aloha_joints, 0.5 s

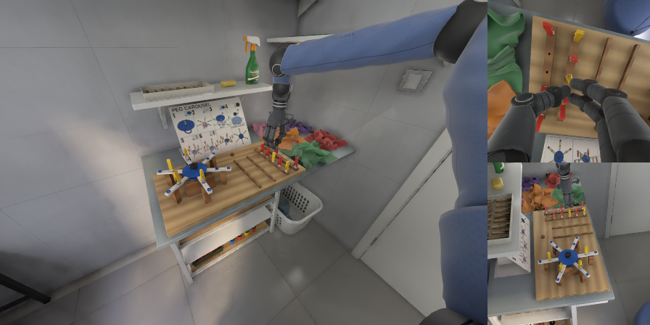R joints 126 36 -126 94 -76 31 23, 807 -288 124, -5 3 -100, -49 87 5, 0, tips 0 -8 172, 15 11 175, -15 9 175. Torso joints 483. Base. Head -10 35. Camera 143 -21 516, 80 -14 -58, -17 -99 0
[2.207, 0.628, -2.193, 1.641, -1.329, 0.533, 0.399, 0.00, 0.000, -0.008, 0.172, 0.015, 0.011, 0.175, -0.015, 0.009, 0.175, 0.483, 0.000, 0.000, 0.000, -0.171, 0.610]

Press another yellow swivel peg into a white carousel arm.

[2.211, 0.622, -2.220, 1.640, -1.298, 0.552, 0.678, 0.09, 0.000, -0.019, 0.176, 0.015, 0.018, 0.178, -0.015, 0.018, 0.178, 0.483, 0.000, 0.000, 0.000, -0.169, 0.611]
